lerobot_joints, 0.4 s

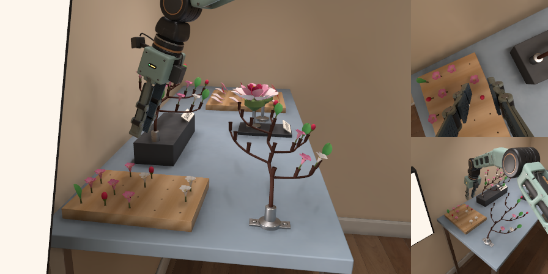R joints 23 54 6 57 -1 49 -9, 742 -233 149, 35 -5 -93, -17 -98 -2, 35. Torso joints 403. Base. Camera 472 582 401, 14 -94 -31, -99 -15 1
{"j1.pos": 22.6, "j2.pos": 54.1, "j3.pos": 6.1, "j4.pos": 56.6, "j5.pos": -0.8, "j6.pos": 48.9, "j7.pos": -9.4, "grip.pos": 25, "t1.pos": 402.8, "forward.pos": 0.0, "left.pos": 0.0, "turn_left.pos": 0.0}

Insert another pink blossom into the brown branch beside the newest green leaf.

{"j1.pos": 21.9, "j2.pos": 63.6, "j3.pos": 8.2, "j4.pos": 48.0, "j5.pos": -2.2, "j6.pos": 48.8, "j7.pos": -16.9, "grip.pos": 25, "t1.pos": 402.9, "forward.pos": 0.0, "left.pos": -0.2, "turn_left.pos": 0.0}
